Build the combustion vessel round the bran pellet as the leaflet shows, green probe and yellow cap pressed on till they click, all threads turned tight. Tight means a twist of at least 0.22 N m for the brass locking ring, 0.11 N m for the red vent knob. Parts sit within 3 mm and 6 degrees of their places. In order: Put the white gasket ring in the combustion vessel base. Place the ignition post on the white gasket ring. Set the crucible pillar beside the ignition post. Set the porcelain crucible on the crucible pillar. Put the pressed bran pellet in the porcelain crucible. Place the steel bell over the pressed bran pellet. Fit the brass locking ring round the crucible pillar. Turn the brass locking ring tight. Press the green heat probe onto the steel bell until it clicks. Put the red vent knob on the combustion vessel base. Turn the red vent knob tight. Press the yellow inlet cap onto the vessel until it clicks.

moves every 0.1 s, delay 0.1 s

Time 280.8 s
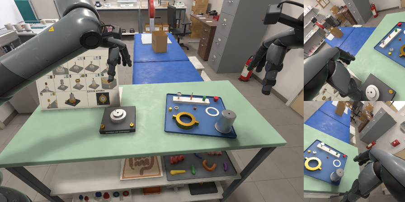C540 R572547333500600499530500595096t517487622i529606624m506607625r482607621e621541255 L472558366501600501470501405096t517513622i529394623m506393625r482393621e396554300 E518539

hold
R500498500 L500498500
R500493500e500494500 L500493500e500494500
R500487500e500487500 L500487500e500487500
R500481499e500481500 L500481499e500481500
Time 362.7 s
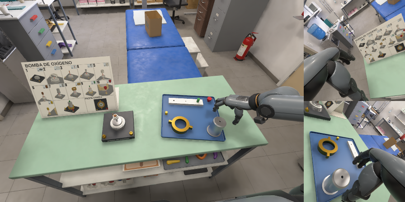C550 R584635342500600500437500577079t517499624i528594624m506595625r487540567e624529260 L386554293500600500543500410096t517513622i529394623m506393625r482393621e378567204 E492550

hold
hold
R496508497
R493516495
R492519494
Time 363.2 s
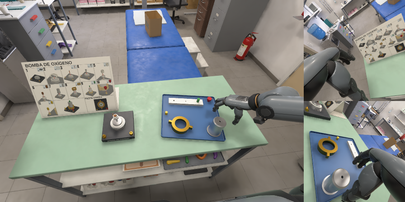C550 R583636342500600500437500577079t517499624i528594624m506595625r487540567e624530260 L386554293500600500543500410096t517513622i529394623m506393625r482393621e379567205 E492550

R494518495
R497516496
R499514498
R499512500
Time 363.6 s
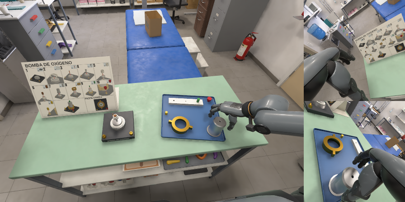C550 R581644339500600500437500577079t517499624i528594624m506595625r487540567e625536261 L386554293500600500543500410096t517513622i529394623m506393625r482393621e378567205 E492550

R500509501
R500505500
hold
hold
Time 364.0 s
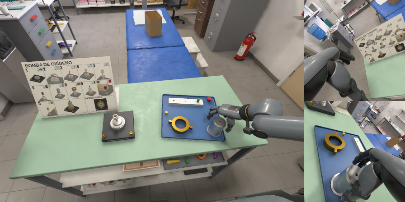C550 R580648339500600500437500577079t517499624i528594624m506595625r487540567e626540262 L386554293500600500543500410096t517513622i529394623m506393625r482393621e378567204 E492550

Rt500502500i500496500m500497500
Rt500504500i499494500m500495500
Rt500504500i499493500m500495500
Rt500504500i499493500m500495500
Rt500504500i499494500m500495500
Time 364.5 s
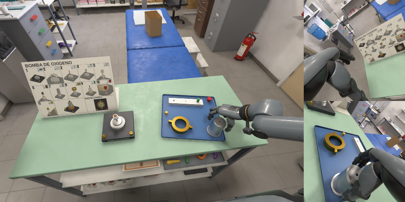C550 R580648339500600500437500577071t517502624i527589624m506591625r487540567e626540262 L386554293500600500543500410096t517513622i529394623m506393625r482393621e378567204 E492550

Rt500504500i499494500m500495500
Rt500504500i499494500m500495500
Rt500504500i499495500m500495500
Rt500504500i500499500m500495500
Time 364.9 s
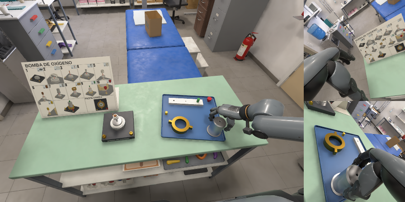C550 R580648339500600500437500577060t517507624i527581624m506585625r487540567e626540262 L386554293500600500543500410096t517513622i529394623m506393625r482393621e378567205 E492550

Rt500504500m500495500
Rt499499500m500495500
Rm500495500
Rt500507500i500497500m500497499r500500499
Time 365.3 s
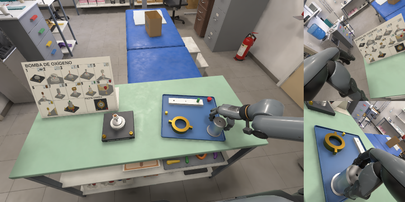C550 R580648339500600500437500577055t517508624i527581624m506579625r487540567e626540262 L386554293500600500543500410096t517513622i529394623m506393625r482393621e378567204 E492550

Rt501515499i499493500m500494498r500500497
Rt501522497i499490499m500491497
Rr500500497
Rt501521497i499489498m500489497r500500497
Rr500500497
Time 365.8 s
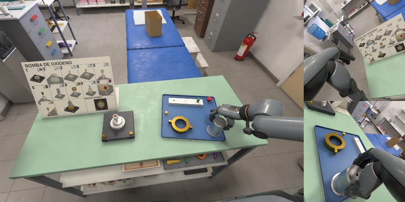C550 R580648339500600500437500577051t517512624i527579625m506579624r487540563e626540262 L386554293500600500543500410096t517513622i529394623m506393625r482393621e378567205 E492550

Ri499489499r500500497
R500497500m500489498r500500497
R495488500
R487478501r500501498
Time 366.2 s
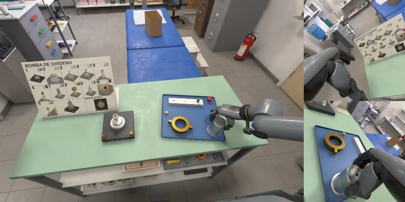C551 R580647339500600500437500577051t516511624i526579625m506579625r487540559e626540261 L386554293500600500543500410096t517513622i529394623m506393625r482393621e378567204 E492550

R470474502500498500500
R454475502500496500500
R446478502500496500500t502520497r500501499
R446482503500496500500e499518514
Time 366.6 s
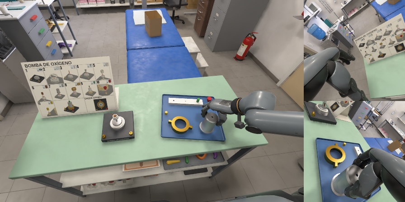C551 R566638340500600500434500575051t516511624i526579625m506579625r487541558e625539262 L386554293500600500543500410096t517513622i529394623m506393625r482393621e378567204 E492550

R446484503501496501500
R446484503501496501500
R447484502500496500500
R446483502500496500500
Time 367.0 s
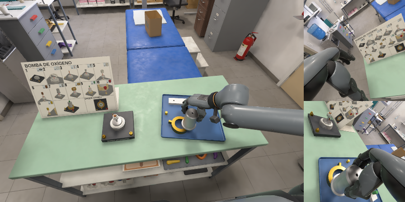C551 R542633341500600500430500571051t516511624i526579625m506578625r487542557e624550269 L386554293500600500543500410096t517513622i529394623m506393625r482393621e378567204 E492550

R445483502501496500500
R446484502501496500500
R447484502500496501500
R447483502500496501500
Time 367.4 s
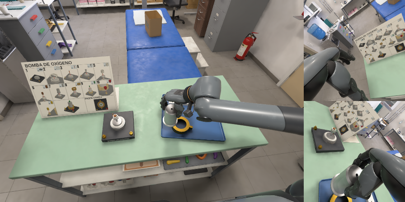C551 R519627342500600500426500567051t516511624i526579625m506578625r487542557e617565281 L386554293500600500543500410096t517513622i529394623m506393625r482393621e378567204 E492550

R446483502500497500500
R446483502501497500500
R446483502501496501500e460510533
R447483502500496501500e458505531
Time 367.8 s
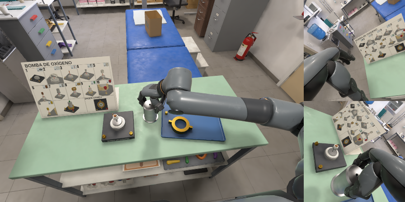C551 R496621343500600500422500563051t516511624i526579625m506578625r487542557e602575296 L386554293500600500543500410096t517513622i529394623m506393625r482393621e378567204 E492550

R447483502500496500500e456503529
R448484502501496500500e454502525
R449485502501496501500e455499521
R453487502501496501500e458496517
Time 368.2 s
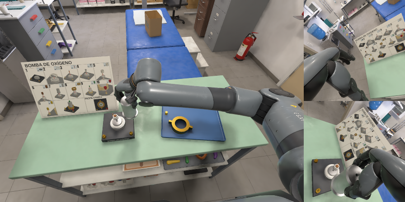C551 R472615345501600500419501558051t516511624i526579625m506578625r487542557e583577309 L386554293500600500543500410096t517513622i529394623m506393625r482393621e379567204 E492550

R462495501e465499511
R472503501500499501500e474502505
R486509500e487504501
R497510500
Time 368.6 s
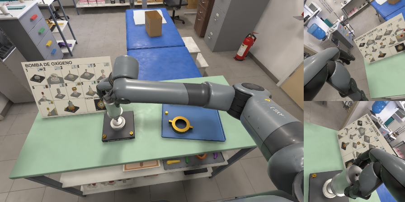C551 R457616345500600500417500555051t516511624i526579625m506578625r487542557e567577314 L386554293500600500543500410096t517513622i529394623m506393625r482393621e379567204 E492550

R503506500
hold
R501497499
hold
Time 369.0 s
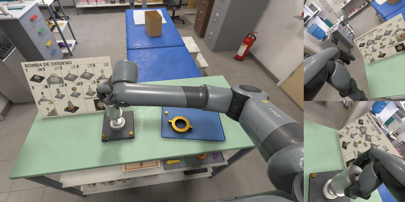C551 R457619345500600500417500555051t516511624i526579625m506578625r487542557e566578313 L386554293500600500543500410096t517513622i529394623m506393625r482393621e378567204 E492550

hold
hold
R501496499
hold
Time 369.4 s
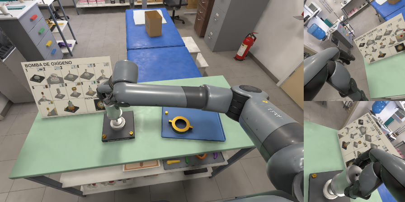C551 R457619345500600500417500555051t516511624i526579625m506578625r487542557e566578313 L386554293500600500543500410096t517513622i529394623m506393625r482393621e379567204 E492550

hold
hold
R501500499
R501504499500500501500
R501507499
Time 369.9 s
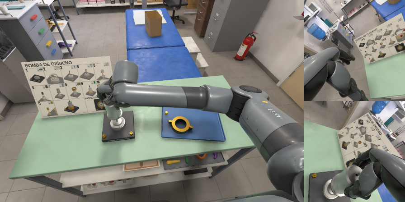C551 R457619345499600500417500555051t516511624i526579625m506578625r487542557e566578313 L386554293500600500543500410096t517513622i529394623m506393625r482393621e379567204 E492550

R501508499t503521497r500501499
R500511499
R500513499
R500515499
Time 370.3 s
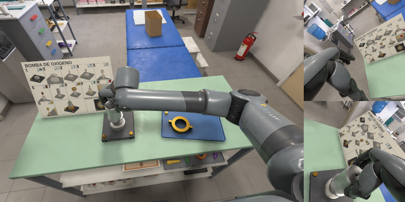C551 R457625345499600500417499555051t518511624i526579625m506578625r486543556e566581312 L386554293500600500543500410096t517513622i529394623m506393625r482393621e379567204 E492550

R500516499
R501514499
R501509499
R500505499500500501500
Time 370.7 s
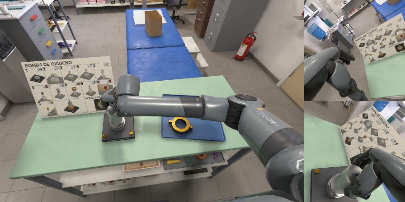C551 R457632345499600500417499555051t518511624i526579625m506578625r486543556e566584310 L386554293500600500543500410096t517513622i529394623m506393625r482393621e379567204 E492550

R500503499t501521497
R501502499
R501502499
R500502499
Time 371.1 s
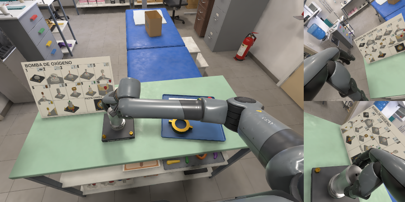C551 R457635345498600500417499555051t517511624i526579625m506578625r486543556e566586309 L386554293500600500543500410096t517513622i529394623m506393625r482393621e379567204 E492550

R500501499
hold
hold
R500501500t500511499i500494499m500495499
Rt501500500i500499500m500499500
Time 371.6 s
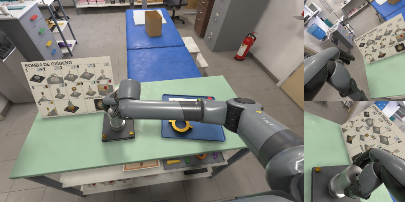C551 R457636345498600500417499555051t517511624i526579625m506578625r486543556e566586309 L386554293500600500543500410096t517513622i529394623m506393625r482393621e379567204 E492550

Rt500499500i500501500m500501500
Rt500499500i500502500m500502500
Rt500499500i500502500m500502500
Rt500498500i500503500m500503500
R501500499t500492500i501508500m500509500r500499504
Rt500494500r500497506
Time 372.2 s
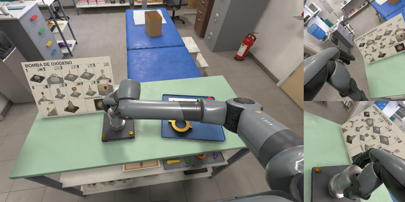C550 R457637345498600500417499555058t517507624i527583625m506582625r486543556e566586309 L386554293500600500543500410096t517513622i529394623m506393625r482393621e379567205 E492550

Rt500497500r500497507
Rt500501500r500499505
Ri500501500r500500504
hold
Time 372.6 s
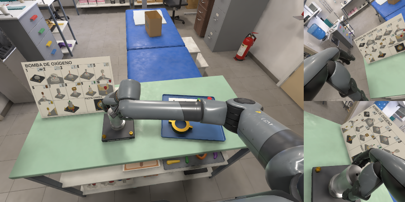C550 R457637345498600500417499555069t517503624i527589625m506589625r487540564e566587309 L386554293500600500543500410096t517513622i529394623m506393625r482393621e379567204 E492550

Rr500500502
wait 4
R500500501
hold
R500500500
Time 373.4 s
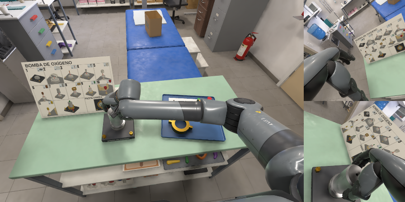C550 R457637346498600500417499555069t517504624i527589625m506589625r487540567e566587309 L386554293500600500543500410096t517513622i529394623m506393625r482393621e378567205 E492550

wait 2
R500489500
R500477500
R501470500
R506471500t500497500i500503500m500503500e507485507
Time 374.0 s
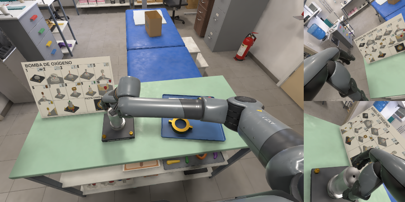C550 R457632345498600500417498555069t517504624i527589625m506589625r487540567e566585310 L386554293500600500543500410096t517513622i529394623m506393625r482393621e378567204 E492550

R523482502497503502500t500492500i501509500m500509500e524490499
R542495504495506505500t500487499i501510500m500514499e541499488
R553506505494507507500t500486498i501510499m500514499e550503480
R555511505493508507500t500491498
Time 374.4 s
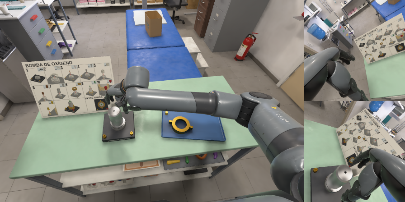C550 R467624346494600497419498559085t517496624i528598625m506598625r487540567e577582309 L386554293500600500543500410096t517513622i529394623m506393625r482393621e379567204 E492550

R555513504493508507500i501506499
R553514504493507506500
R553514505493507506500
R554513505494508506500
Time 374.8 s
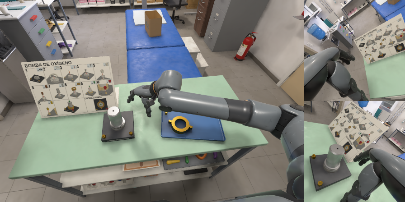C550 R489629348483598488427496568096t517487622i529606623m506606624r487540567e597581298 L386554293500600500543500410096t517513622i529394623m506393625r482393621e378567205 E492550

R554513505494508506500
R554514505493507507500
R554514505493507507500e525476478
R554513505494508506500e521475480
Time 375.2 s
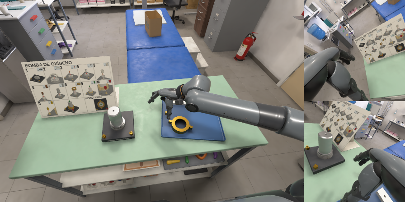C550 R513635350471594481436496577096t517487622i529606623m506606624r487540567e612575286 L386554293500600500543500410096t517513622i529394623m506393625r482393621e378567205 E492550

R554513505494508506500
R553514504493508507500
R549514504493508507500
R544515504493508507500
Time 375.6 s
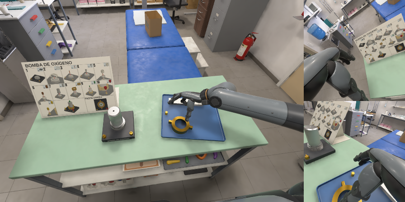C550 R536641352460589477446497584096t517487622i529606623m506606624r487540567e620566277 L386554293500600500543500410096t517513622i529394623m506393625r482393621e379567205 E492550

R534518503495505504500
R523520501
R512518500
R503514500500500500500
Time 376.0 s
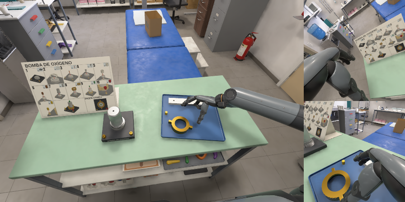C550 R551648353452584474453500588096t517487622i529606623m506606624r487540567e620568273 L386554293500600500543500410096t517513622i529394623m506393625r482393621e378567204 E492550

R500508500
hold
R500500500
hold
hold
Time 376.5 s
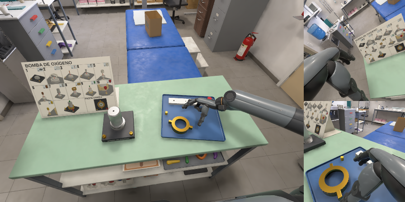C550 R552652354452584474453500588096t517487622i529606623m506606624r487540567e620571273 L386554293500600500543500410096t517513622i529394623m506393625r482393621e378567205 E492550

hold
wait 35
R490504494
R479509489
R475510487
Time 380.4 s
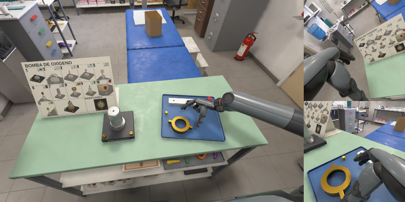C550 R549653352452584474453500588096t517487622i529606623m506606624r487540567e620571273 L386554293500600500543500410096t517513622i529394623m506393625r482393621e378567204 E492550

R475510487
R480512489e497504504
R486514493e496506504
R493513497e496507503
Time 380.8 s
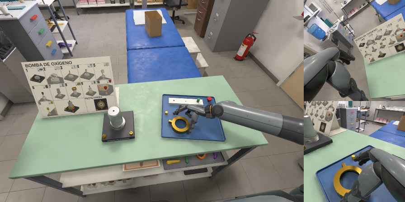C550 R540658347452584474453500588096t517487622i529606623m506606624r487540567e619573275 L386554293500600500543500410096t517513622i529394623m506393625r482393621e379567205 E492550

R499511499
R500506500
hold
hold
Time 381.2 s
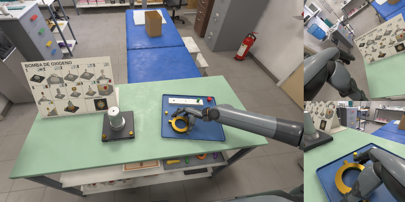C550 R538662346452584474453500588096t517487622i529606623m506606624r487540567e617576275 L386554293500600500543500410096t517513622i529394623m506393625r482393621e378567204 E492550

R501500500t500510502i499493501m500496500
Rt500512502i499491501m500494500
Ri499492501m500494501
R500500500t500502500i499494500m500494500
Ri500499500m500494500
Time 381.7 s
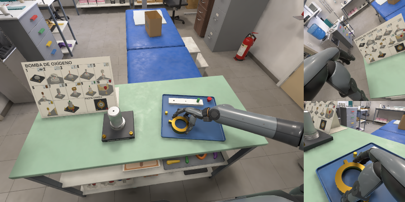C550 R539662346452584474453500588088t517495623i528598624m506601624r487540567e617576275 L386554293500600500543500410096t517513622i529394623m506393625r482393621e378567205 E492550

hold
Rt500510502i500496501m500498501
Rt500525502i499489502m500492501r500500498
Rt501537500i499483501m500486500r500500497
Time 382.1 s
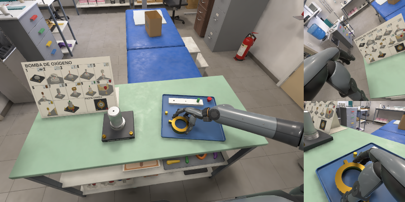C550 R538662346452584474453500588087t517494623i528596625m506598624r487540567e617576275 L386554293500600500543500410096t517513622i529394623m506393625r482393621e379567204 E492550

Rt502539499i499482501m500484499
Rm500483499r500500497
Rr500500497
hold
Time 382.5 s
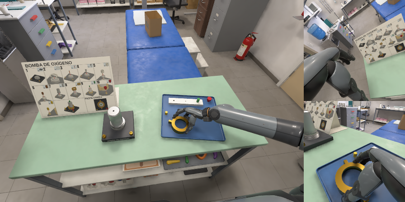C550 R538662346452584474453500588083t516497624i528595625m506597625r487540563e617576276 L386554293500600500543500410096t517513622i529394623m506393625r482393621e378567205 E492550

Rr500500497
hold
R499498501
R496489501t503537499r500501498
R492479501500501500500
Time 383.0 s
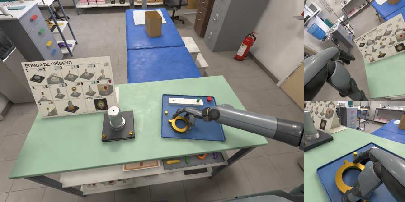C550 R538662346452584474453501588083t515497624i528595625m506598625r487540559e617575275 L386554293500600500543500410096t517513622i529394623m506393625r482393621e378567205 E492550

R485475500500505500500
R478477498500509500500t505537499r500501499
R469477496500511501500e497528480
R464477496500514501500
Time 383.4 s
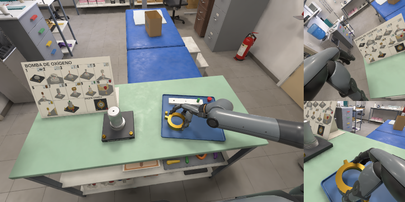C551 R531653346451584478461501592083t516497624i528595625m506598625r487542557e619572275 L386554293500600500543500410096t517513622i529394623m506393625r482393621e378567204 E492550

R462476498501518501500
R458473499501519501500
R456472498501519500500
R455472498501518500500
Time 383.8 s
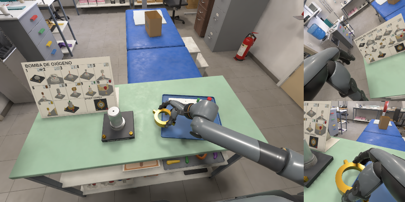C551 R513643346446584492486501599083t516497624i528595625m506598625r487542557e611594264 L386554293500600500543500410096t517513622i529394623m506393625r482393621e378567204 E492550

R454473498500518500500
R453473498500518501500
R453473497500518501500e446526515
R453473497500518500500e444519520
